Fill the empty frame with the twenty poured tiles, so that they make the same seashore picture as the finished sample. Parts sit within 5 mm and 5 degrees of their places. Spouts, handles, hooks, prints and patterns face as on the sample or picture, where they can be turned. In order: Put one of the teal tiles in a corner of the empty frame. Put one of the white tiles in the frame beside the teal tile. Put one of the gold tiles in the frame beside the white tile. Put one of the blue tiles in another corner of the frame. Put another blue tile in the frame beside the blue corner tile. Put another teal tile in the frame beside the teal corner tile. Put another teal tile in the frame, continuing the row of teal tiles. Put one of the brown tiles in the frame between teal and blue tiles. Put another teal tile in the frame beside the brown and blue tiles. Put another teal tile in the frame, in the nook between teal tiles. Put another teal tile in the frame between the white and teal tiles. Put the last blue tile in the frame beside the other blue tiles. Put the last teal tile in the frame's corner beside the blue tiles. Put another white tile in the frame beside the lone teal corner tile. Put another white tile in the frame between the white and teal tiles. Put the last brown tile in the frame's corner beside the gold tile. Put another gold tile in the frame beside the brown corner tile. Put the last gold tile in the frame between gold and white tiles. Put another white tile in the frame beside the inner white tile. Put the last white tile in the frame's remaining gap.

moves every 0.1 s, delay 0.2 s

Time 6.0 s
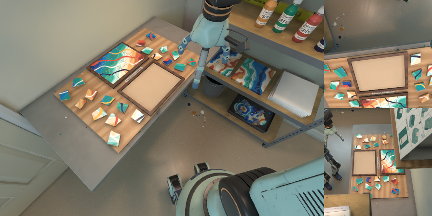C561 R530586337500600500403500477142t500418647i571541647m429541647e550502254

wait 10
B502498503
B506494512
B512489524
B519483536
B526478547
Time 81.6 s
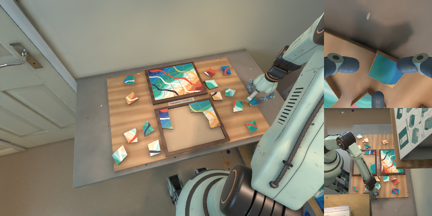C561 R616662356500600500514500401053t500465636i530517636m470517636e582533309

R500509500
R500506500
R500503500
hold
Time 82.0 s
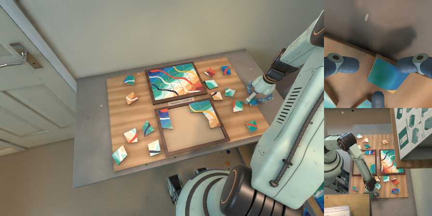C561 R616666356501600500513499401053t500465636i530517636m470517636e582535311

hold
hold
Rt500512497i490494497m510494497
R500501499
Rt500510497i491495497m509495497
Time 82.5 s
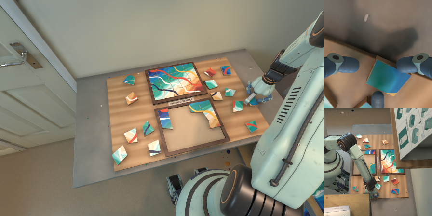C561 R616666356501600500513500401053t500465636i530517636m470517636e582536311

Rt500494501i501502500m499502500
Rt500494501i498501499m502501499
Rt500497499i494499497m506499497
Rt500502498i493497497m507497497
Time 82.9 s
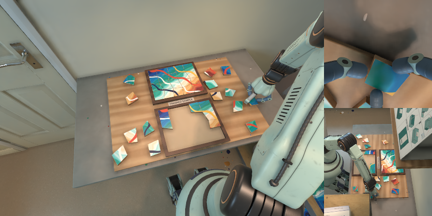C561 R616666356501600500513500401040t500476633i527513635m473513635e582536311

Rt500505497i490496493m510496493
Rt500505497
hold
Rt500501499i490498495
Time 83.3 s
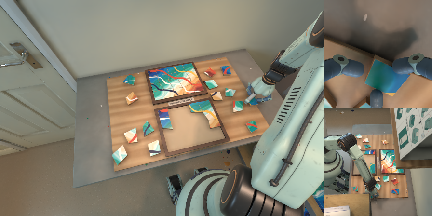C561 R616666356501600500513500401040t500474632i527512634m473512633e582536311

Rm509499496
hold
hold
hold
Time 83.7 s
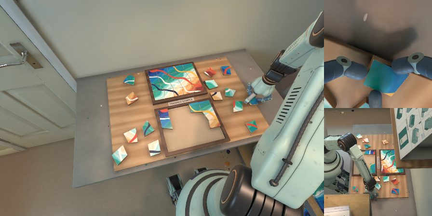C561 R616666356501600500513500401039t500476630i527511633m473511632e582536311

R500496500
R499491500501499500500
R496482498500495500500
R491475497500490500500
R481478496500480500500
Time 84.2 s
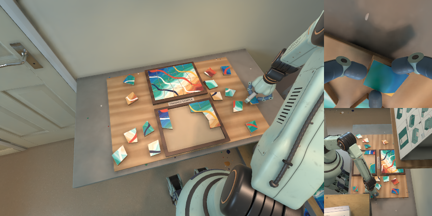C561 R616664355501600500515500401039t500476630i527511633m473511632e582534310

R472486494500471501500
R464494492499462501500
R458499491499455500500
R455500490500451500500
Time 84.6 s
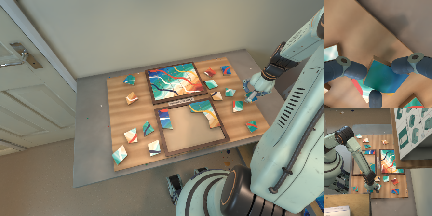C561 R607656353500600501547500412039t500476630i527511633m473511632e576527305

R455500490500451501500
R455500489500451501500
R455501490500451500500
R456500490500452500500
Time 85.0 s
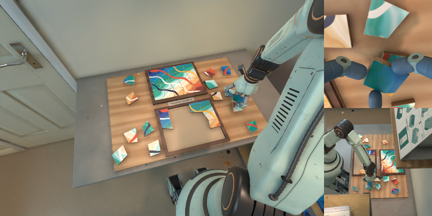C561 R587656349500600500594500466039t500476630i527511633m473511632e566522302

R454500489500451501500
R455500490500452501500
R455500490500451501500
R456500490500452500500
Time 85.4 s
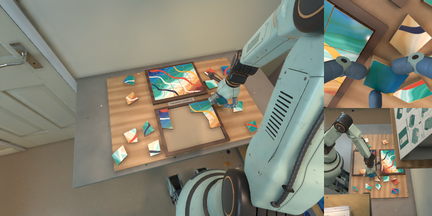C561 R565656344500600501589500546039t500476630i527511633m473511632e555518298

R455500490500451500500
R455500490500452501500
R458501491499454501500
R462503491500458500500
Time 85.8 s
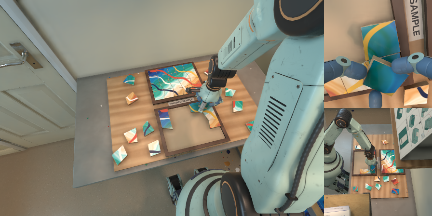C561 R546656340500600501536499593039t500476630i527511633m473511632e547516295

R468505493500466500500
R477508495500476501500
R487510498500486501500
R494507499500494501500
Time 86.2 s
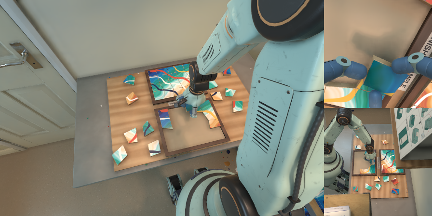C561 R533657337500600500488500599039t500476630i527511633m473511632e542517295

hold
R500500500500500500500
hold
hold
